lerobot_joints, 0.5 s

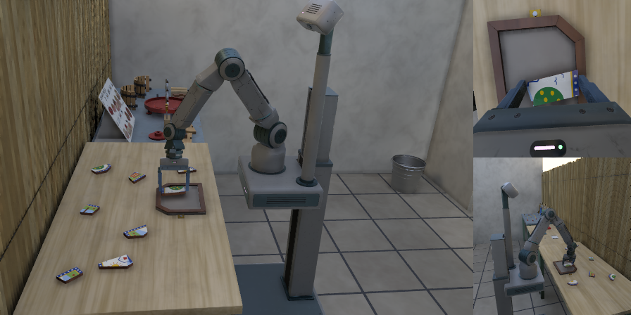R joints -33 32 -29 125 61 41 44, 461 139 47, 0 35 -94, 100 2 1, 95. Torso joints 528. Base. Camera 467 1766 895, -14 -91 -40, -99 12 6
{"j1.pos": -33.3, "j2.pos": 32.1, "j3.pos": -29.2, "j4.pos": 124.9, "j5.pos": 61.5, "j6.pos": 41.1, "j7.pos": 44.2, "grip.pos": 86, "t1.pos": 528.3, "forward.pos": 0.0, "left.pos": 0.0, "turn_left.pos": 0.0}

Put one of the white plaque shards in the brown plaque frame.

{"j1.pos": -33.4, "j2.pos": 34.0, "j3.pos": -29.4, "j4.pos": 124.8, "j5.pos": 64.1, "j6.pos": 41.0, "j7.pos": 41.8, "grip.pos": 75, "t1.pos": 528.1, "forward.pos": 0.0, "left.pos": 0.0, "turn_left.pos": 0.0}
